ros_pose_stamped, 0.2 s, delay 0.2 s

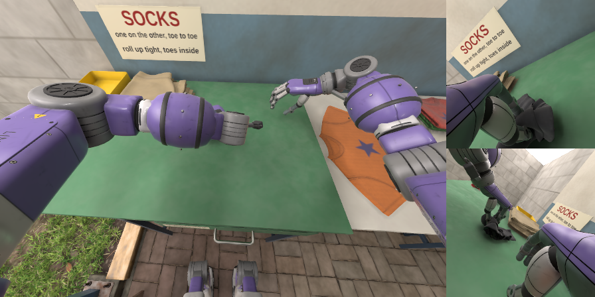R 601 -211 912, 9 36 -93, 23 90 37, 41, tips 15 19 124, 21 75 125, 4 75 125, -13 76 122. L 554 23 865, 27 11 -96, -88 -37 -30, 7, tips 15 -31 126, 19 -53 126, 5 -52 127, -13 -49 122. Base. Head 0 55. Camera 167 0 1276, 57 0 -82, 0 -100 0
right_pose: {position: {x: 0.6015, y: -0.2108, z: 0.9119}, orientation: {x: 0.121, y: 0.975, z: 0.187, w: 0.025}}
right_gripper: {position: 0.0413}
right_thumb: {thumb_x: 0.0149, thumb_y: 0.0189, thumb_z: 0.1243}
right_index: {index_x: 0.0213, index_y: 0.0751, index_z: 0.1254}
right_middle: {middle_x: 0.0036, middle_y: 0.0751, middle_z: 0.1255}
right_ring: {ring_x: -0.0126, ring_y: 0.0757, ring_z: 0.1220}
left_pose: {position: {x: 0.5541, y: 0.0231, z: 0.8651}, orientation: {x: -0.823, y: 0.548, z: -0.085, w: 0.123}}
left_gripper: {position: 0.0066}
left_thumb: {thumb_x: 0.0152, thumb_y: -0.0308, thumb_z: 0.1258}
left_index: {index_x: 0.0193, index_y: -0.0528, index_z: 0.1263}
left_middle: {middle_x: 0.0045, middle_y: -0.0521, middle_z: 0.1269}
left_ring: {ring_x: -0.0134, ring_y: -0.0489, ring_z: 0.1221}
base: {forward: 0.0000, left: 0.0000, turn_left: 0.000}
head: {pan: -0.001, tilt: 0.961}

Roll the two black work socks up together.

right_pose: {position: {x: 0.6014, y: -0.2108, z: 0.9118}, orientation: {x: 0.121, y: 0.975, z: 0.187, w: 0.025}}
right_thumb: {thumb_x: 0.0150, thumb_y: 0.0187, thumb_z: 0.1243}
right_index: {index_x: 0.0212, index_y: 0.0752, index_z: 0.1254}
right_middle: {middle_x: 0.0037, middle_y: 0.0752, middle_z: 0.1255}
right_ring: {ring_x: -0.0126, ring_y: 0.0758, ring_z: 0.1220}
left_pose: {position: {x: 0.5587, y: 0.0247, z: 0.8755}, orientation: {x: -0.836, y: 0.547, z: -0.028, w: 0.038}}
left_gripper: {position: 0.0000}
left_thumb: {thumb_x: 0.0174, thumb_y: -0.0615, thumb_z: 0.1144}
left_index: {index_x: 0.0195, index_y: -0.0344, index_z: 0.1185}
left_middle: {middle_x: 0.0051, middle_y: -0.0421, middle_z: 0.1219}
left_ring: {ring_x: -0.0130, ring_y: -0.0476, ring_z: 0.1213}
